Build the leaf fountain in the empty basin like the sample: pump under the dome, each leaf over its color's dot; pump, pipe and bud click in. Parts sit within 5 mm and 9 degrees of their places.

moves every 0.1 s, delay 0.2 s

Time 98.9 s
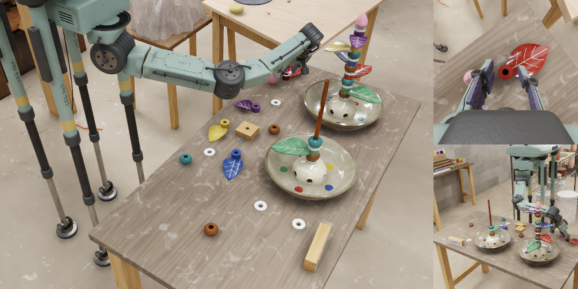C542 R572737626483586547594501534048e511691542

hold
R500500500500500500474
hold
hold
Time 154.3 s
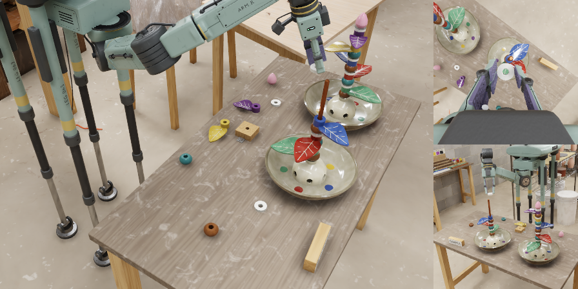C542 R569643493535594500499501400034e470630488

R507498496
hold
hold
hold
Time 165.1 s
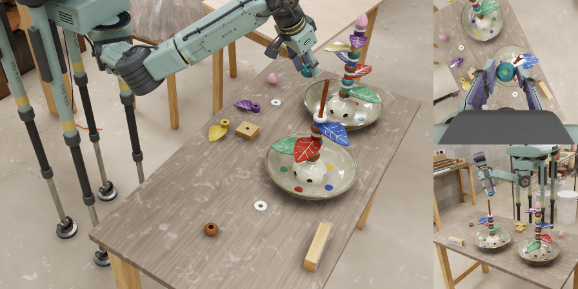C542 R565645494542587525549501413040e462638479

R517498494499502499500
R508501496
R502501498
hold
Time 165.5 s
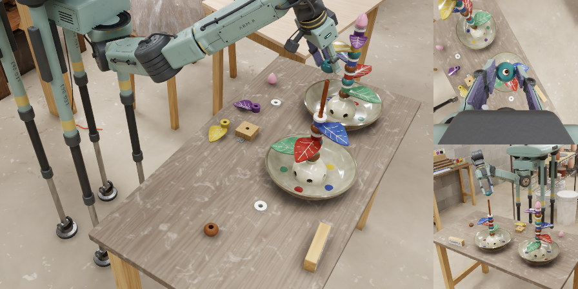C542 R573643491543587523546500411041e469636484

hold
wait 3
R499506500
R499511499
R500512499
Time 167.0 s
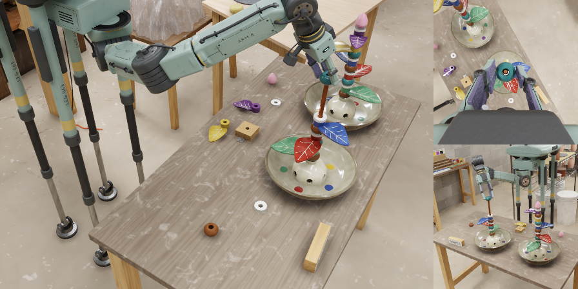C542 R573652491544587523546500411041e466642480

R500526500
R500534499
R500539499e493519490
R500538500e492518491
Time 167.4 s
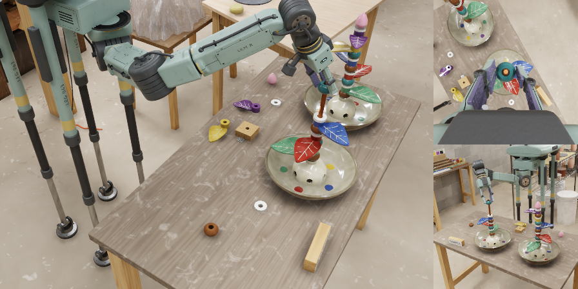C542 R573662491544587522546500411041e464649476

R500530500e493517493
R500520500e496511496
R499512500
hold
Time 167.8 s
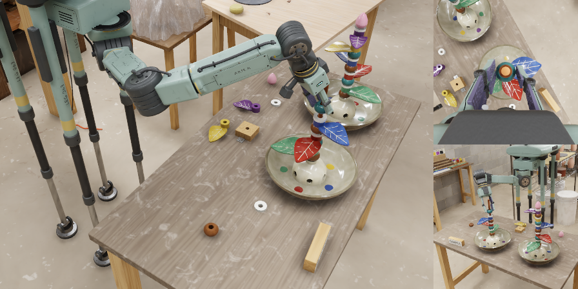C542 R573677491544587523546500411041e461655473

R500501500
hold
hold
R500500499500501500515
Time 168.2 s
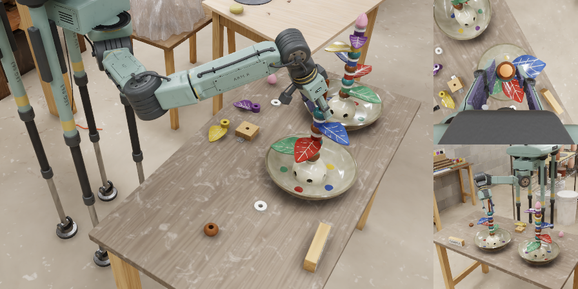C542 R573679491544587523546500411041e461656473

hold
R500500500500500500500
hold
R499499500
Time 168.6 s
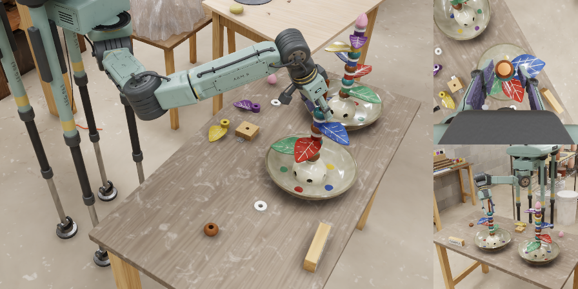C542 R573679491544587522546500411056e461656473

R494493497
R488487494500501500500
R483488496500506500500
R480494501501511499500
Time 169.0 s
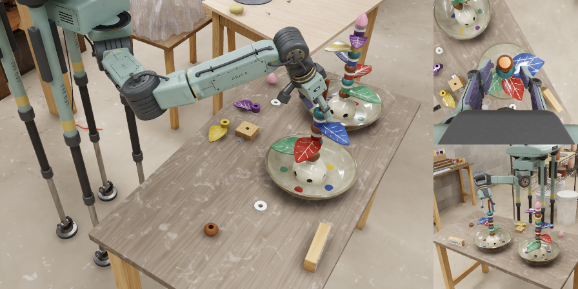C542 R570676490544587522545500411056e459655472

R479504508501515499500e472494491
R477512513500517499500
R476517518500517500500
R476520520501517500492
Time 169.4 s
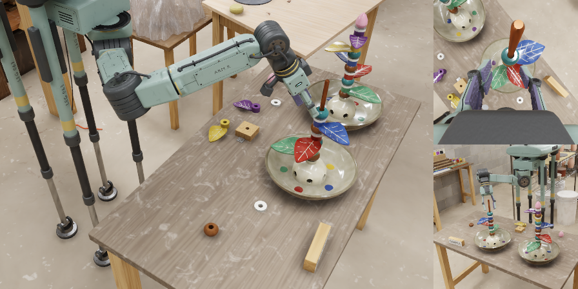C542 R561677493549586512525499403056e447653468

R477522521501517500500
R477522520501517500500e484492499
R477522521500518500500e486488500
R477521520500518500500e493488502
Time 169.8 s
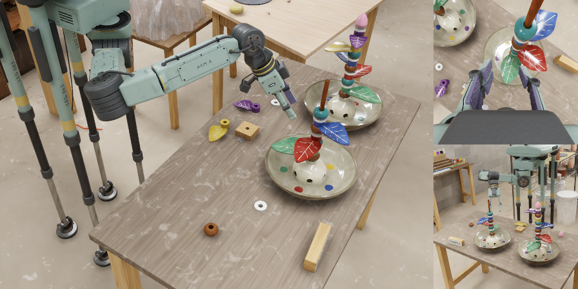C542 R551686502551586499498500400048e438651467

R478521520501517501500e498489503
R478520520501517501500
R478520523500518501500
R478520525500518501500
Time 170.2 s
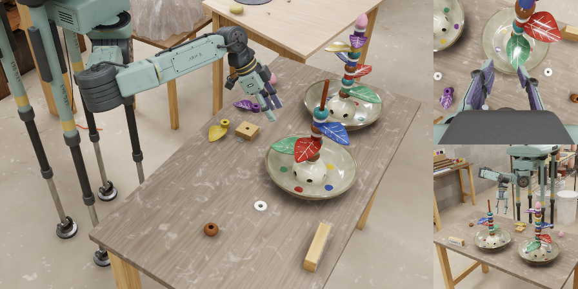C542 R540696511549586486472500404048e436646468

R478521527500517500500
R477522529500517500500e529502506
R477523531501517500500e537511507
R477524534501518500500e544508512
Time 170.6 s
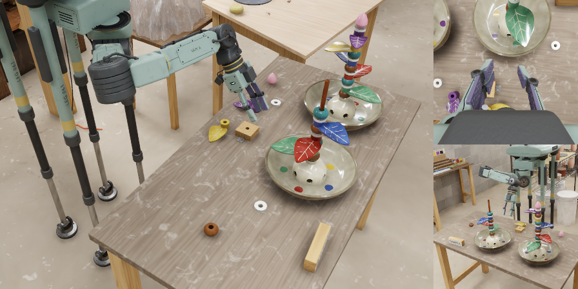C542 R530705523544585472447500415048e446644471

R475525535500518501500
R475525535500518501500e551500525
R475524535501517501500e549497530
R476522533501516501500e546501531
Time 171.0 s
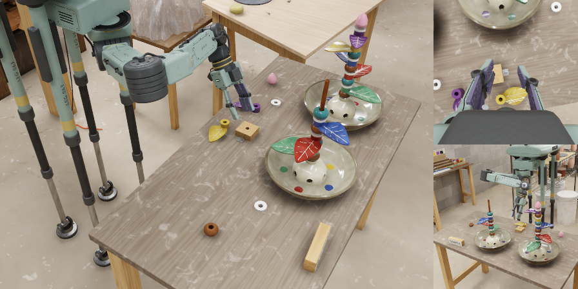C542 R520716538535586462426500433048e467646479

R480519528501513501500
R485515521501510501500
R490509513501507501500
R495505506
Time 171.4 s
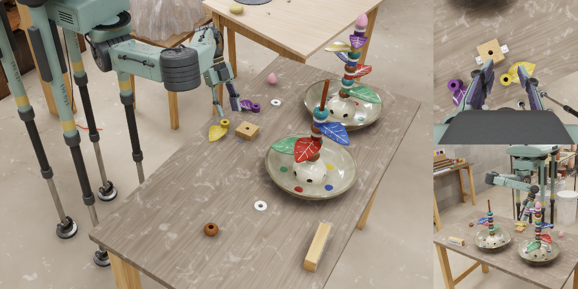C542 R511725550526586457414500448048e483648490

R498502502501501500500
hold
hold
hold
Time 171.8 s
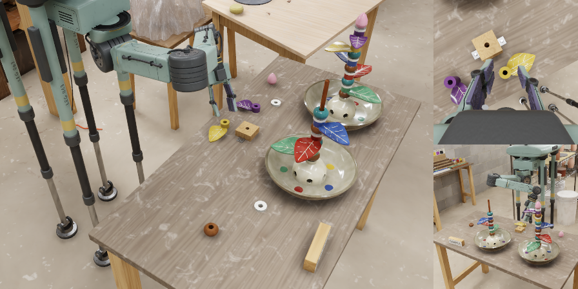C542 R509726552525587457413500451048e485650492

hold
R501508501
R501515501
R500520501
R500521501e506509503
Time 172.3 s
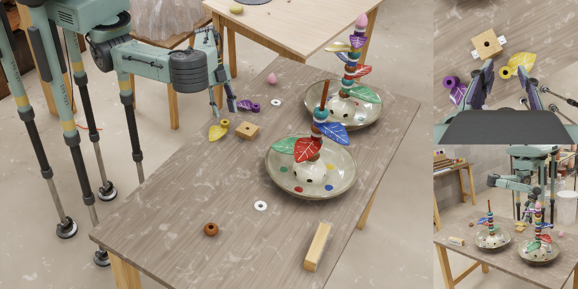C542 R510729552525587457413500451048e487652492

R500517500e505506505
R500511500
R500506500
hold
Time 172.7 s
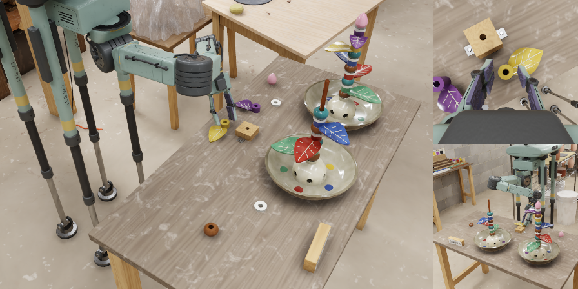C542 R510737552525587456413500451048e489655493

R500500500
R500500500500500500474
hold
hold
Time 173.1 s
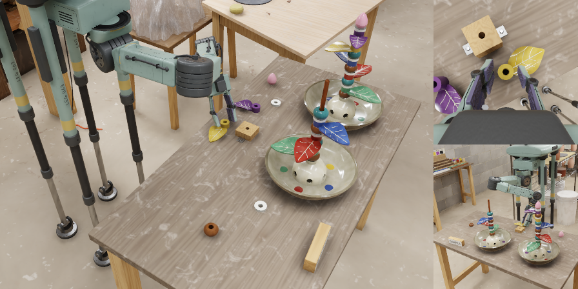C542 R510737552525587457413500451047e489656493

hold
hold
hold
hold
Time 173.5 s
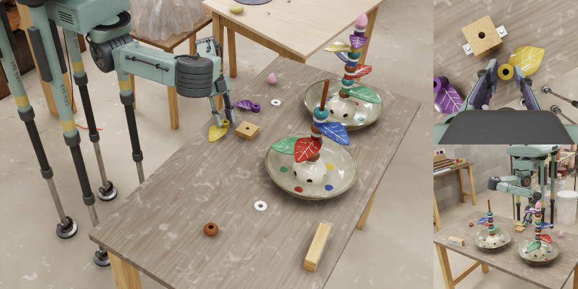C542 R510737552525587457413500451031e489656493

hold
hold
hold
R501490499500498500500
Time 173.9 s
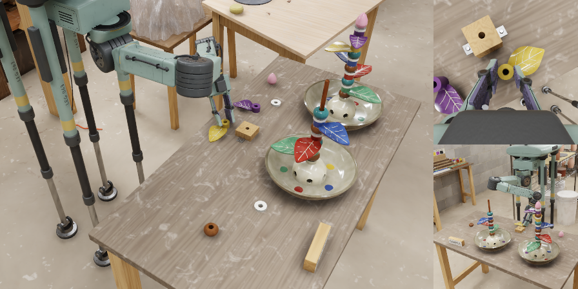C542 R510737552525587457413500451031e489656493

R503480498499494500500
R507470493499489500500
R512463489500486500500e469473480
R516459485500484501500
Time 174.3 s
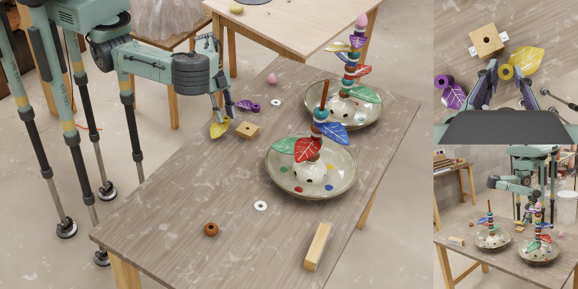C542 R511729551529586458418500443031e484650490

R519457483500482501500
R521457482501482500500
R522458481500482500500e458491480
R522458480500482500500e461494484
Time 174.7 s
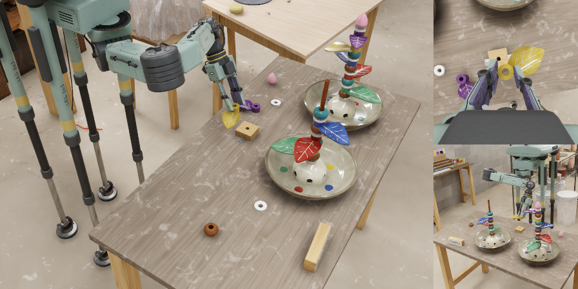C542 R519710544537587468435500424031e465642479

R522457481500482500500
R522458481500482500500
R522461482500482500500
R522460482499482500500
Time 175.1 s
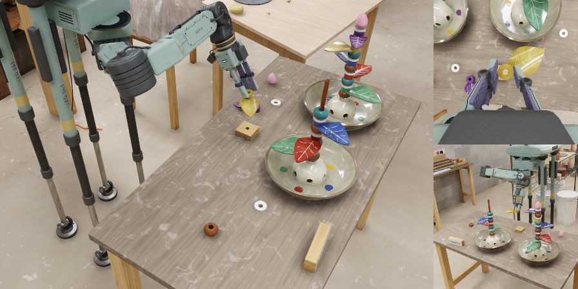C542 R529691535544588480459500409031e451642473

R520461482499482499500e490504496
R520463483500482499500e493503497
R519465484500482499500
R519467485499482499500
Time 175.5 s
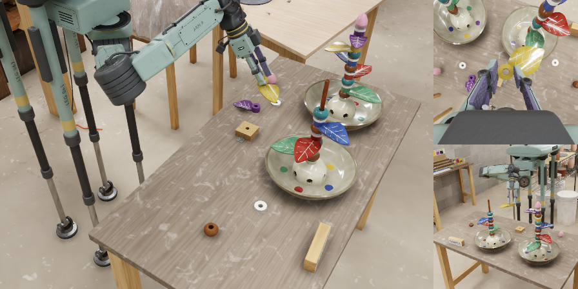C542 R538674527548587493486500401031e446644471

R518468486499482499500
R517470487500482499500
R515473487500482499500
R513476488500482498500
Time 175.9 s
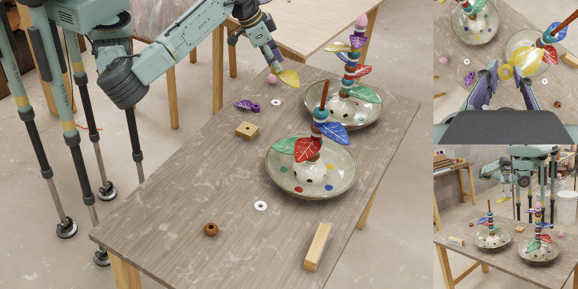C542 R546660521549587507513500401031e449647471

R512478489500483499500e511500504
R511482489499483499500e512498505
R510483488499482499500e512499505
R510486487500482499500
